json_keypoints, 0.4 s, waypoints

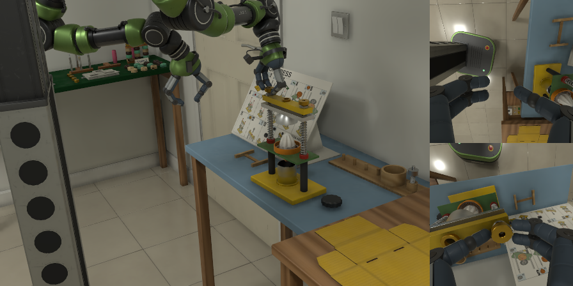R 548 147 287, -3 15 -99, -18 97 16, 29, tips 0 -24 129, 12 23 130, -12 23 130. L 302 156 282, 0 0 -100, 99 13 0, 34, tips 0 27 130, 12 -25 131, -12 -25 131. Base. Camera 59 -1288 732, 20 91 -37, 97 -24 -7
{"right": {"points": [551.2, 128.1, 405.6, 552.3, 122.7, 283.3, 543.4, 170.5, 291.0], "thumb": [0.0, -23.8, 128.5], "index": [11.5, 22.5, 130.2], "middle": [-11.5, 22.5, 130.1]}, "left": {"points": [302.1, 155.6, 402.4, 329.1, 159.4, 282.4, 275.3, 152.4, 282.3], "thumb": [0.0, 26.5, 129.6], "index": [11.5, -24.7, 130.7], "middle": [-11.5, -25.0, 130.5]}, "base": [0.0, 0.0, 0.000]}

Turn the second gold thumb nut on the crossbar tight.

{"right": {"points": [562.4, 137.0, 406.2, 569.3, 134.1, 283.8, 523.4, 155.1, 291.3], "thumb": [0.0, -24.9, 129.2], "index": [11.5, 23.0, 130.4], "middle": [-11.5, 22.5, 130.2]}, "left": {"points": [302.1, 155.4, 402.4, 329.1, 159.2, 282.5, 275.4, 152.2, 282.4], "thumb": [0.0, 26.5, 129.7], "index": [11.5, -24.6, 130.1], "middle": [-11.5, -24.8, 130.5]}, "base": [-0.2, -0.2, 0.000]}
